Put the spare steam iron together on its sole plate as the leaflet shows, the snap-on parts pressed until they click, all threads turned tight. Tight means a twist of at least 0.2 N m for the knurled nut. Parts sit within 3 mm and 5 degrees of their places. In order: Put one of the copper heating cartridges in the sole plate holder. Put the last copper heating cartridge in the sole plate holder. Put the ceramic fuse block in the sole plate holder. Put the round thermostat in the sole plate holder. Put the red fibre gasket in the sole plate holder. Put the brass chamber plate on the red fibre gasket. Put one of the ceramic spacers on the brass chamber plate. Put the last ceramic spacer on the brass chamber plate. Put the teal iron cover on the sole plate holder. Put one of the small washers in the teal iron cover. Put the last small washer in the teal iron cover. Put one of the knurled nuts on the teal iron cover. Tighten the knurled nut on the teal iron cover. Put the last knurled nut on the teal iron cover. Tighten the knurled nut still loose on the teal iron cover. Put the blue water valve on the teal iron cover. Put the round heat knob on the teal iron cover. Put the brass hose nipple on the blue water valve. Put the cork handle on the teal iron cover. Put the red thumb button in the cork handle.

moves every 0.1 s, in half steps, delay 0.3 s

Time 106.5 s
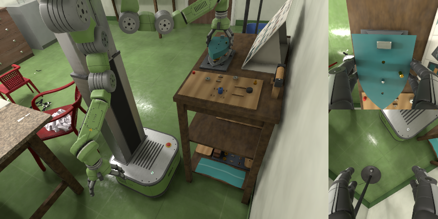C542 R410700358500600500590500544126t518426647i518574647m482574647r482426647e417617432 L562637521500600501589500455107t519562648i518439648m482440648r482560648e487591512

hold
L496496498
hold
L498500499
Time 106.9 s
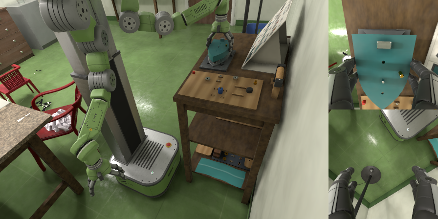C542 R411699358500600500590500543126t518426647i518574647m482574647r482426647e417616432 L562639522500600500589500454107t519562648i518439648m482440648r482560648e487593512

L498502499
L498504499
L497506501
L497506501
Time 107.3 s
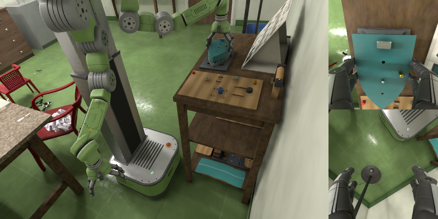C542 R410699358500600500590500543126t518426647i518574647m482574647r482426647e417616432 L562640521500600500589500455107t519562648i518439648m482440648r482560648e487593512

L497506501
L497506501
L497506501
L497506501
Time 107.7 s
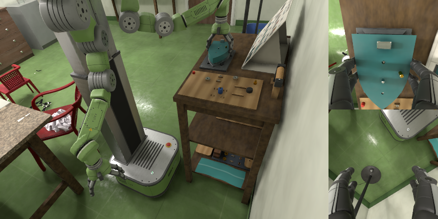C542 R410700358500600500590500543126t518426647i518574647m482574647r482426647e417616432 L562642521500600500589500455107t519562648i518439648m482440648r482560648e487594512

L497506501
L496506498
hold
hold
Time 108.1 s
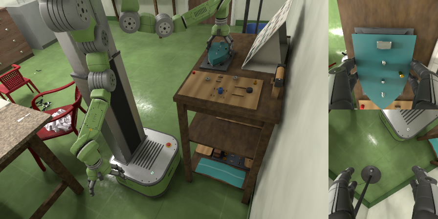C542 R410700358500600500590500543126t518426647i518574647m482574647r482426647e417616432 L562644521500600500589500455107t519562648i518439648m482440648r482560648e486595512

L497498501
hold
L497500501t500472501i500542499m500542499r500458499
Lt500491501i500514502m500514502r500486502
L497498501t500501500i500499500m500499500r500501500
Lt500501500i500499500m500499500r500501500
L497492501t500501500i500499500m500499500r500501500
L497474501t500501500i500498500m500498500r500501500
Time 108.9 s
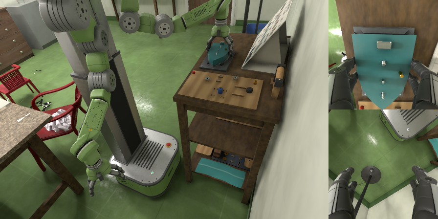C542 R410700358500600500590500543126t518426647i518574647m482574647r482426647e417616432 L562645521500600500589500455110t519563647i518437648m482439648r482562648e486596512

L497454501t500505500i500495500m500495500r500504500
L497438501i500495500m500495500r500506500
L497434501t500503500r500504500
L498456499i500500499
Lm500499499
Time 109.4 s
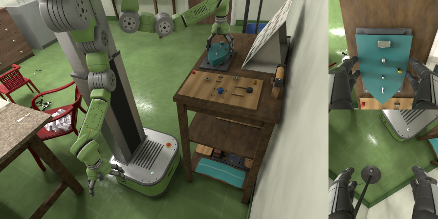C542 R410700358500600500590500543126t518426647i518574647m482574647r482426647e417616432 L562640521500600500589500455117t519567647i518434648m482435647r482565647e487593512

Lr500500499
hold
hold
L497498501
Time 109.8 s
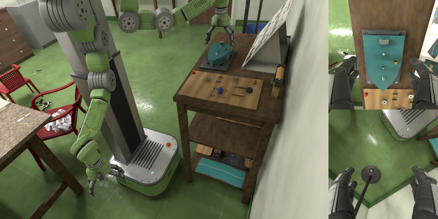C542 R410700358500600500590500543126t518426647i518574647m482574647r482426647e417616432 L561631521500600500589500455122t519570647i518432647m482432647r482569647e488588512

L497498496500498500500t500495499i500506500m500506500r500494500
L497500489500494500500t500489499i500511500m500512500r500489500
L494502481500490500500t500489500i500512500m500512500r500488500
L495504475500484500500t500491500i500511500m500512500r500488500
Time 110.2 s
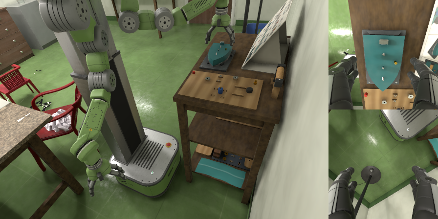C542 R410700358500600500590500543126t518426647i518574647m482574647r482426647e417616432 L562631521500600500589500455122t519569647i518432647m482431646r482569646e488588512

L493504469500478500500t500494500i500512500m500512500r500488500
L494504468500474500500t500495500i500512500m500512499r500488499
L493506465500474500500t500494500i500512495m500512494r500488494
L493506465500472500500t500493500i500512490m500513489r500487489
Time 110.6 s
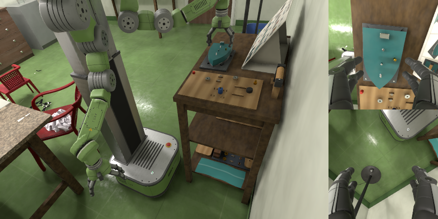C542 R410700358500600500590500543126t518426647i518574647m482574647r482426647e417616432 L561632517500600500593500463094t519556647i518446647m482446647r482554646e487589511

L493506462498472499500t500491499i500513485m500513486r500487486
L493506462498472499500t500491495i500511489m500511490r500489490
L491506461500472500500t500491492i500510494m500510495r500490495
L491506461500472500500t500490488i500509498m500509498r500491498
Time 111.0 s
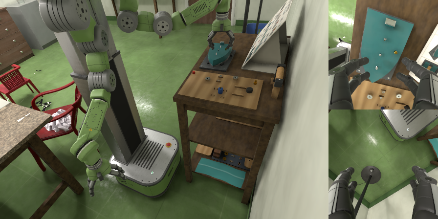C542 R410700358500600500590500543126t518426647i518574647m482574647r482426647e417616432 L560633508500600500599500485066t519547646i518465637m482466636r482534636e486593508

L493506461500472500500t500488488i500511499m500511499r500488499
L493506461498472499500t500490492i500506499m500505499r500495499e499504493
L493508461498472499500t500492497i500505500m500505500r500495500e497500492
L492506460500472500500t500493499i500504500m500504500r500496500e496502491
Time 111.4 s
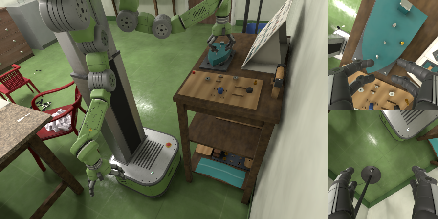C542 R410700358500600500590500543126t518426647i518574647m482574647r482426647e417616432 L558635501500600500600500504043t519535636i518476631m482476631r482524631e485595507

L491506461500472500500t500493500e498504490
L491506461498472499500r500498500
L493508461498472499500t500495500
L493506461500472500500t500495500
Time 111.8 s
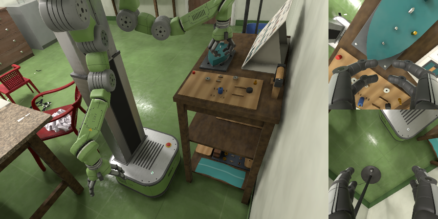C542 R410700358500600500590500543126t518426647i518574647m482574647r482426647e417616432 L557636492500600501597500525025t519523631i518482631m482483630r482517630e485596505

L493506461499472502500t500497498i500507497m500506497r500494497e503504490
L493508461498472499500t500499500i500501500m500500501r500500501e501502489
L491508461498472499500t500499501i500499501m500499501r500501501
L491508461500472500500
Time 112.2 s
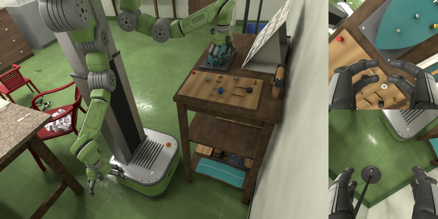C542 R410700358500600500590500543126t518426647i518574647m482574647r482426647e417616432 L556638484500600501590499544017t519517631i518484630m482484630r482516630e485598502

L493506462500472500500
L493508462498472499500i500499500
L493508462498472499500
L493508462500472500500
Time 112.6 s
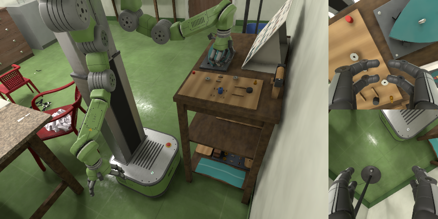C542 R410700358500600500590500543126t518426647i518574647m482574647r482426647e417616432 L555640475500600501578499562015t519516631i518485631m482485631r482515631e485599500

L492510464500472500500
L493508465498472499500
L494508468498474499500
L493510469498476499500
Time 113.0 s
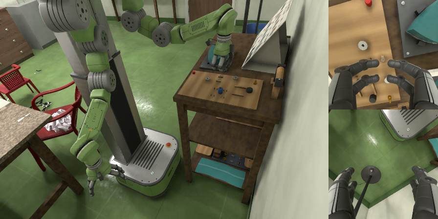C542 R410700358500600500590500543126t518426647i518574647m482574647r482426647e417616432 L554642467500600501564499577016t519516631i518484631m482484631r482516631e486601497

L493512474498482499500
L495512479499488502500
L498510487
hold
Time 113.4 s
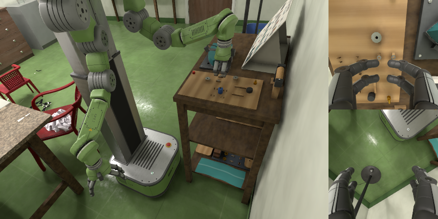C542 R410700358500600500590500543126t518426647i518574647m482574647r482426647e417616432 L553645459501600500548499588016t519516631i518484631m482484631r482516631e487604495

hold
hold
hold
hold
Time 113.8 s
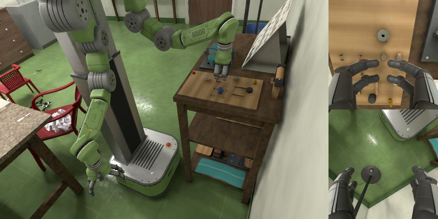C542 R410700358500600500590500543126t518426647i518574647m482574647r482426647e417616432 L552646457500600500545500589016t519516631i518484631m482484631r482516631e488605493

hold
L499500502
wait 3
L499502502
L499508502
L498516504
L498520504
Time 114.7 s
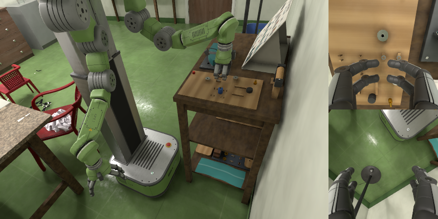C542 R410700358500600500590500543126t518426647i518574647m482574647r482426647e417616432 L552647457500600500545500589016t519516631i518484631m482484631r482516631e488605493

L499522502499498497500
L499524502
L498520504500500500500
L498512504
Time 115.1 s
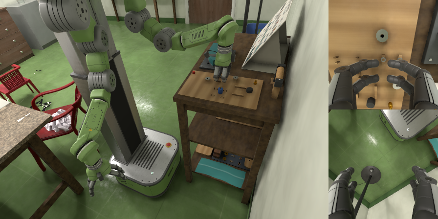C542 R410700358500600500590500543126t518426647i518574647m482574647r482426647e417616432 L552650458500600500545500589016t519516631i518484631m482484631r482516631e487607494

L499504502
hold
hold
Lt500495500i500505500m500505500r500495500
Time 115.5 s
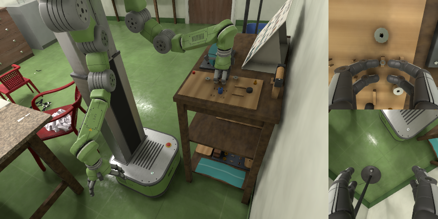C542 R410700358500600500590500543126t518426647i518574647m482574647r482426647e417616432 L552654458500600500545500589016t519516631i518484631m482484631r482516631e487609494

hold
Lt500495500i500505500m500505500r500495500
Lt500496500i500505500m500505500r500495500
Lt500501500i500500499m500505500r500495500
Lt500502499i500500499m500505500r500495500
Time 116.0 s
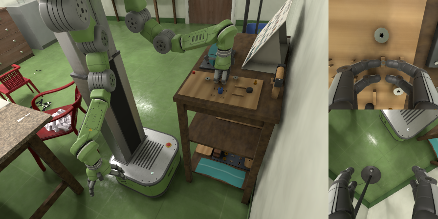C542 R410700358500600500590500543126t518426647i518574647m482574647r482426647e417616432 L552654458500600500545500589008t519511631i518488631m482488631r482512631e487609494

Lt500499498i500503498m500501499r500499499
Lt500496498i500506498m500503497r500497497
Lt500495498i500507497m500504496r500496496
hold
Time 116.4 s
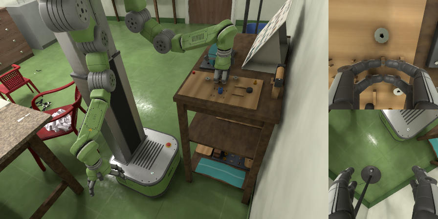C542 R410700358500600500590500543126t518426647i518574647m482574647r482426647e417616432 L552654458500600500545500589008t519512631i518488630m482493631r482507631e487609494

Lm500503498r500497498
Lm500503499
hold
L498492504
L499478511
L502462530500508500500
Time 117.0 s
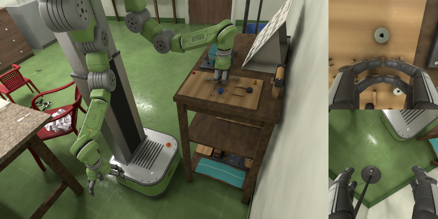C542 R410700358500600500590500543126t518426647i518574647m482574647r482426647e417616432 L552654458500600500545500589005t519510630i518489630m482494629r482506629e487609494

L503454560500522500500
L503452585500540500500
L505456595500560500500
L506462598500574500500
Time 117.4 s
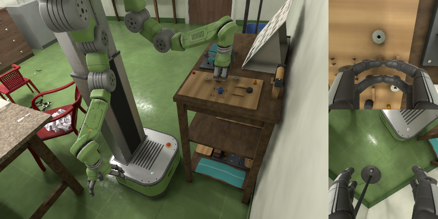C542 R410700358500600500590500543126t518426647i518574647m482574647r482426647e417616432 L553650460500600500547500588005t519510630i518489630m482494629r482506629e487607495

L507466599503580499500
L505472599503572499500
L505480599502558501500
L504494583502538501500
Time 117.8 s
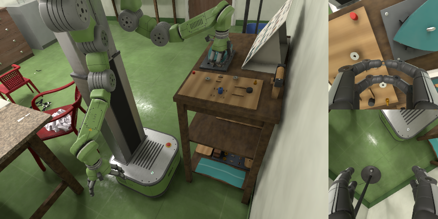C542 R410700358500600500590500543126t518426647i518574647m482574647r482426647e417616432 L554640482501600499582500557005t519510631i518489630m482494629r482506629e482599503

L503512556503518499500
L501518528
L501510512
hold
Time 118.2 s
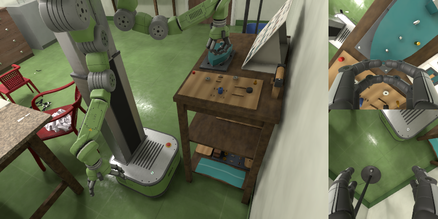C542 R410700358500600500590500543126t518426647i518574647m482574647r482426647e417616432 L555637500500600499597500524005t519510631i518489630m482494629r482506629e481596507

hold
hold
hold
L498500499
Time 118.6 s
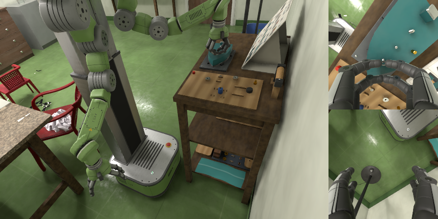C542 R410700358500600500590500543126t518426647i518574647m482574647r482426647e417616432 L555639503500600500597500523005t519510631i518489630m482494629r482506629e481596507

hold
L498502499
L497506501
L497508501
L499510502
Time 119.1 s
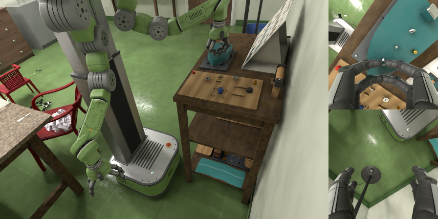C542 R410700358500600500590500543126t518426647i518574647m482574647r482426647e417616432 L555639502500600500597500524005t519510631i518489630m482494629r482506629e481597507

L500510500
L498510499
L497510501
L497510501
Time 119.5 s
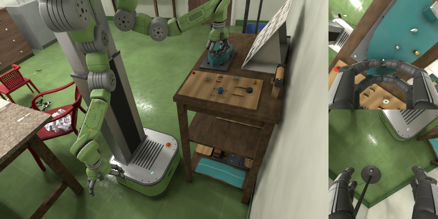C542 R410700358500600500590500543126t518426647i518574647m482574647r482426647e417616432 L555641502500600500597500523005t519510631i518489630m482494629r482506629e480598507

L497510501
hold
hold
L500500500
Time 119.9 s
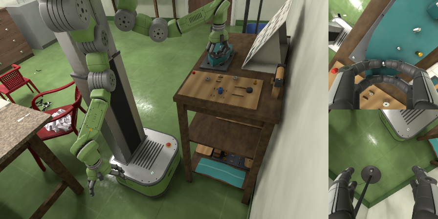C542 R410700358500600500590500543126t518426647i518574647m482574647r482426647e417616432 L555643502500600500597500524005t519510631i518489630m482494629r482506629e480599507

hold
hold
L497500501
hold
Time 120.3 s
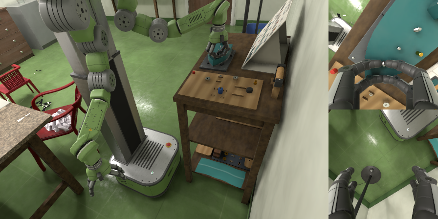C542 R410700358500600500590500543126t518426647i518574647m482574647r482426647e417616432 L555644502501600500597499523005t519510630i518489630m482494629r482506629e480599507

hold
L497498501t500498499i500503498m500502499r500498499
Lt500499500i500501500m500501500r500499500
L498496499t500501500i500499500m500499500r500501500
Lt500502500i500498500m500498500r500502500
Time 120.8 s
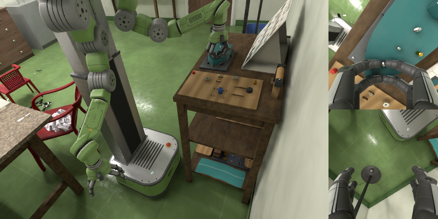C542 R410700358500600500590500543126t518426647i518574647m482574647r482426647e417616432 L555644502501600500597499523005t519510630i518490630m482494629r482506629e480599507

Lt500503500i500497500m500497500r500502500
L499498502t500503500i500496500m500497500r500503500
Li500498500m500495500r500505500
Lm500495501r500505501
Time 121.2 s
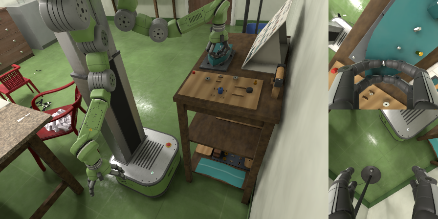C542 R410700358500600500590500543126t518426647i518574647m482574647r482426647e417616432 L555643502500600500597500524008t519512631i518488630m482492630r482508629e480599507

L497496501t500501500i500499500m500496501r500504501
L498480499500496500500t500502500i500498500m500496501r500504501
L498464490500488500500
L502454458500466500500t500501500
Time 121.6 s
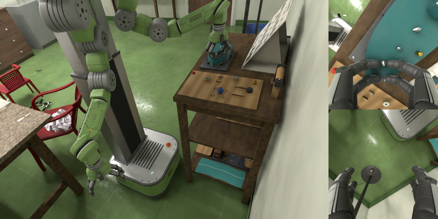C542 R410700358500600500590500543126t518426647i518574647m482574647r482426647e417616432 L555643502500600500597500524013t519514631i518486630m482487630r482513630e480599507

L501454424499444502500
L504478396499432502500e524488472
L504510385500428500500e522500466
L502536388500430500500
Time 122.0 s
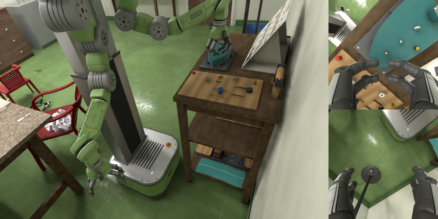C542 R410699358500600500590500543126t518426647i518574647m482574647r482426647e417616432 L555636496501600500592499540016t519516631i518484630m482484631r482516631e482596506

L501550402497436501500
L502548436498454499500
L500542469498474499500
L498524490496488498500
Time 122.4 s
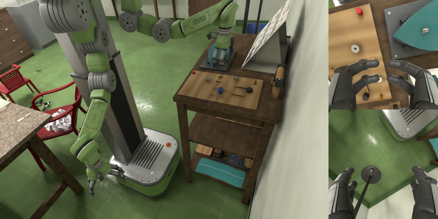C542 R410700358500600500590500543126t518426647i518574647m482574647r482426647e417617432 L556639473500600501560499580016t519516631i518484631m482484631r482516631e487597500

L498508499
hold
hold
L499504502
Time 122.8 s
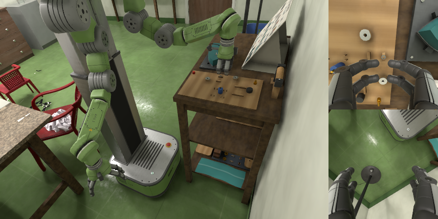C542 R410700358500600500590500543126t518426647i518574647m482574647r482426647e417617432 L557646466500600500544500590016t519516631i518484631m482484631r482516631e489603496

L499508502
L496514503
L496522503500502500500
L497524501
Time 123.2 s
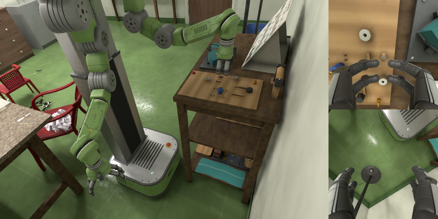C542 R410700358500600500590500543126t518426647i518574647m482574647r482426647e417617432 L557647466500600500545500590016t519516631i518484631m482484631r482516631e489603496

L499524502
L499518502
L499512502
hold
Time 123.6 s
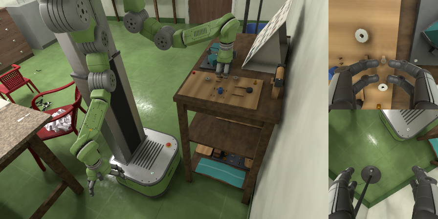C542 R410700358500600500590500543126t518426647i518574647m482574647r482426647e417617432 L557652466500600500545500589016t519516631i518484631m482484631r482516631e488606497

L497502501
hold
hold
Lt500496500i500503500m500503500r500497500
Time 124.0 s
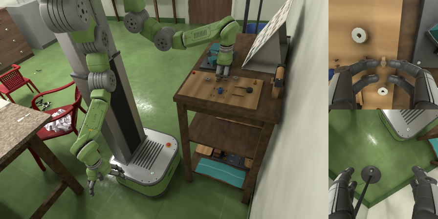C542 R410700358500600500590500543126t518426647i518574647m482574647r482426647e417617432 L557654466500600500545500589016t519516631i518484631m482484631r482516631e488607497

Lt500494500i500505500m500505500r500495500
Lm500505500r500495500
Lt500496500i500505500m500505500r500495500
Lt500497500i500505500m500505500r500495500
Lt500502500i500500499m500505500r500495500
